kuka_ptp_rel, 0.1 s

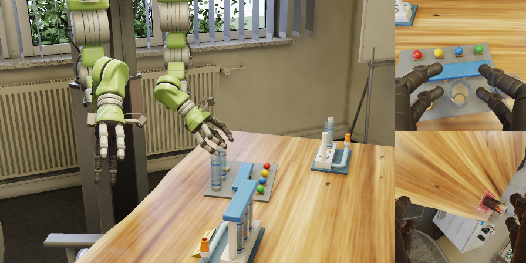R joints 30 -11 71 65 140 96 149, 556 -525 236, 50 -50 -71, 66 -30 68, 126, tips 18 -74 147, 18 74 147, -18 74 147, -18 -74 147. L joints -51 -14 49 79 99 111 -67, 500 -36 130, 71 24 -66, 32 -95 0, 47, tips 18 31 147, 18 -31 147, -18 -31 147, -18 31 147. Torso joints 650. Base. Camera 1360 -1113 652, -63 70 -33, 75 66 -3

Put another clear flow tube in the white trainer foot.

L: GRIP(41.5)
L: SET_thumb({thumb_x 0.0, thumb_y -5.2, thumb_z 0.0})
L: SET_index({index_x 0.0, index_y 5.4, index_z -0.1})
L: SET_middle({middle_x 0.0, middle_y 6.3, middle_z -0.2})
L: SET_ring({ring_x 0.0, ring_y -5.4, ring_z -0.1})
